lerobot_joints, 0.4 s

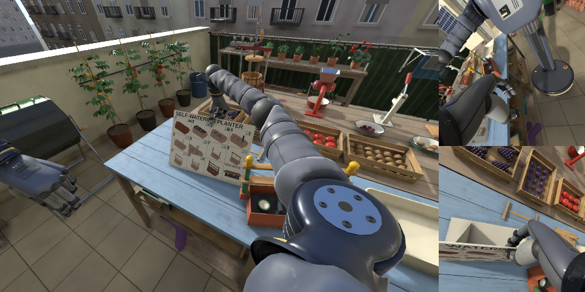R joints 83 48 -69 38 67 -96 79, 611 -537 249, -1 49 -87, -3 -87 -49, 0, tips 14 34 125, 22 46 122, 6 51 125, -10 43 56, -22 41 51. L joints 94 18 -88 64 129 -100 -96, 523 52 315, 0 0 -100, 84 54 0, 31, tips 16 -24 125, 24 -70 126, 6 -70 125, -10 -40 66, -21 -39 59. Torso joints 762. Base. Head -46 40. Camera 109 -62 682, 53 -55 -65, -72 -69 0
{"right_j1.pos": 83.2, "right_j2.pos": 48.5, "right_j3.pos": -68.6, "right_j4.pos": 38.5, "right_j5.pos": 66.6, "right_j6.pos": -96.3, "right_j7.pos": 78.5, "right_grip.pos": 0, "right_thumb_x.pos": 13.6, "right_thumb_y.pos": 34.2, "right_thumb_z.pos": 124.6, "right_index_x.pos": 21.6, "right_index_y.pos": 46.1, "right_index_z.pos": 122.1, "right_middle_x.pos": 6.4, "right_middle_y.pos": 51.3, "right_middle_z.pos": 125.0, "right_ring_x.pos": -10.2, "right_ring_y.pos": 42.9, "right_ring_z.pos": 56.2, "right_little_x.pos": -21.8, "right_little_y.pos": 41.5, "right_little_z.pos": 51.3, "left_j1.pos": 94.2, "left_j2.pos": 17.7, "left_j3.pos": -88.4, "left_j4.pos": 63.7, "left_j5.pos": 129.3, "left_j6.pos": -99.9, "left_j7.pos": -96.2, "left_grip.pos": 33, "left_thumb_x.pos": 15.6, "left_thumb_y.pos": -24.0, "left_thumb_z.pos": 124.7, "left_index_x.pos": 23.7, "left_index_y.pos": -70.1, "left_index_z.pos": 125.5, "left_middle_x.pos": 6.4, "left_middle_y.pos": -70.2, "left_middle_z.pos": 125.0, "left_ring_x.pos": -9.6, "left_ring_y.pos": -40.0, "left_ring_z.pos": 65.6, "left_little_x.pos": -21.4, "left_little_y.pos": -38.9, "left_little_z.pos": 59.3, "t1.pos": 761.5, "forward.pos": 0.0, "left.pos": 0.0, "turn_left.pos": 0.0, "pan.pos": -46.0, "tilt.pos": 40.5}

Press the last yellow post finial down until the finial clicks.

{"right_j1.pos": 83.4, "right_j2.pos": 47.1, "right_j3.pos": -68.7, "right_j4.pos": 34.5, "right_j5.pos": 66.1, "right_j6.pos": -95.0, "right_j7.pos": 76.5, "right_grip.pos": 0, "right_thumb_x.pos": 17.0, "right_thumb_y.pos": 45.4, "right_thumb_z.pos": 120.9, "right_index_x.pos": 21.0, "right_index_y.pos": 42.8, "right_index_z.pos": 120.4, "right_middle_x.pos": 5.6, "right_middle_y.pos": 44.3, "right_middle_z.pos": 121.4, "right_ring_x.pos": -10.7, "right_ring_y.pos": 42.5, "right_ring_z.pos": 55.7, "right_little_x.pos": -21.0, "right_little_y.pos": 40.6, "right_little_z.pos": 52.0, "left_j1.pos": 94.2, "left_j2.pos": 17.7, "left_j3.pos": -88.4, "left_j4.pos": 63.6, "left_j5.pos": 129.3, "left_j6.pos": -99.9, "left_j7.pos": -96.3, "left_grip.pos": 33, "left_thumb_x.pos": 15.6, "left_thumb_y.pos": -23.9, "left_thumb_z.pos": 124.7, "left_index_x.pos": 23.7, "left_index_y.pos": -70.1, "left_index_z.pos": 125.5, "left_middle_x.pos": 6.4, "left_middle_y.pos": -70.2, "left_middle_z.pos": 125.0, "left_ring_x.pos": -9.6, "left_ring_y.pos": -40.0, "left_ring_z.pos": 65.7, "left_little_x.pos": -21.1, "left_little_y.pos": -39.0, "left_little_z.pos": 58.8, "t1.pos": 761.5, "forward.pos": 0.1, "left.pos": 0.0, "turn_left.pos": 0.0, "pan.pos": -46.0, "tilt.pos": 40.5}
